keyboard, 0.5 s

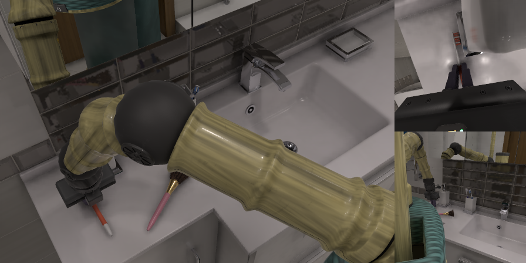R -241 819 493, -15 96 22, 83 0 56, 9. Camera 833, 0 76 64, 100 0 0

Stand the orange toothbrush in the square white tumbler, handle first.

> d5 r59 s9 i5 q3 j12 x9
